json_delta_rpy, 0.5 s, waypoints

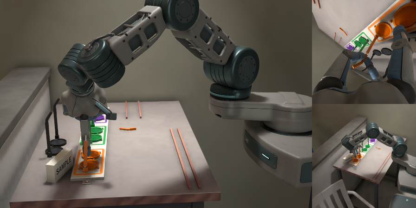R 602 -135 118, -8 -70 -71, 99 -11 0, 2, tips 0 -9 156, 105 0 152, 0 11 157, -103 0 153. Base. Camera 657 936 494, -22 -93 -31, -97 23 0

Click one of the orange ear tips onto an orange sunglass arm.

{"arm": {"position": {"x": -0.2, "y": -0.3, "z": -17.8}, "grip": 0.00, "thumb": {"thumb_x": 0.0, "thumb_y": 17.0, "thumb_z": -10.5}, "index": {"index_x": -4.8, "index_y": 0.0, "index_z": 2.4}, "middle": {"middle_x": 0.0, "middle_y": -29.6, "middle_z": -20.7}, "ring": {"ring_x": 4.3, "ring_y": 0.0, "ring_z": 2.4}}}
